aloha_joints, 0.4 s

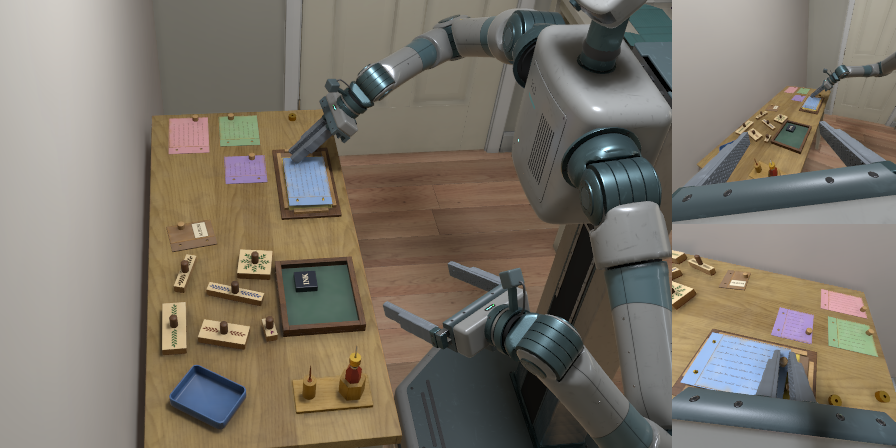R joints 4 60 -23 133 -154 66 46, 542 -357 50, 68 7 -73, 10 -99 0, 15. L joints -8 53 44 133 -65 79 -23, 409 339 328, 45 -79 -40, -85 -52 5, 128. Torso joints 754. Base. Camera 719 1203 1319, -13 -71 -69, -99 13 6
[-0.140, 0.928, 0.768, 2.320, -1.126, 1.384, -0.399, 1.00, 0.078, 1.052, -0.404, 2.318, -2.683, 1.152, 0.806, 0.12, 0.754, 0.000, 0.000, 0.000]

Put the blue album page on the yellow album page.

[-0.141, 0.927, 0.767, 2.320, -1.128, 1.384, -0.401, 1.00, 0.060, 1.040, -0.425, 2.287, -2.721, 1.114, 0.808, 0.07, 0.755, 0.000, 0.000, 0.000]
